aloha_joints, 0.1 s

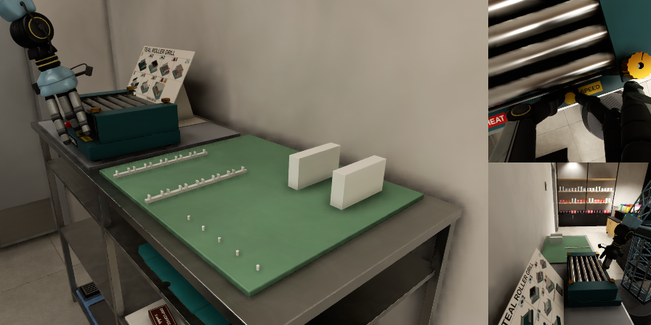R joints -45 42 -31 126 26 11 130, 600 111 91, 20 -20 -96, -68 -73 1, 18, tips 0 -21 175, 30 105 172, 0 20 178, -30 94 177. Torso joints 671. Base. Camera -88 -853 384, 81 47 -36, 50 -86 0
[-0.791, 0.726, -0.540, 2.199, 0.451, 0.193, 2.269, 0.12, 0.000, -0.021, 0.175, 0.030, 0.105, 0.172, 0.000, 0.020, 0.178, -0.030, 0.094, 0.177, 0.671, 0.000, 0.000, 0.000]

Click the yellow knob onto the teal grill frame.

[-0.795, 0.720, -0.546, 2.201, 0.449, 0.196, 2.269, 0.01, 0.000, -0.017, 0.174, 0.030, 0.110, 0.169, 0.000, 0.013, 0.176, -0.030, 0.098, 0.175, 0.672, 0.000, 0.000, 0.000]
